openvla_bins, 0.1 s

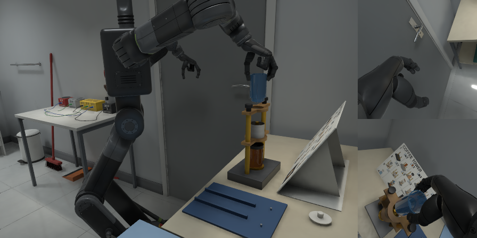R 292 -154 915, 5 96 28, 99 -1 -16, 52, tips 15 11 125, 24 79 125, 6 78 125, -10 43 56, -22 42 51. L 72 -260 1527, 5 96 26, -97 11 -22, 70, tips 15 -4 124, 24 -89 126, 6 -90 126, -10 -40 66, -22 -39 59. Base. Camera 503, -5 -96 -27

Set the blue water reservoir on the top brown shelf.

128 131 129 128 128 128 99 128 128 128 128 128 128 128 128 128 128 128 128 128 128 128 128 128 128 128 128 128 187 128 128 128 128 128 128 128 128 128 128 128 128 128 128 128 128 128 128
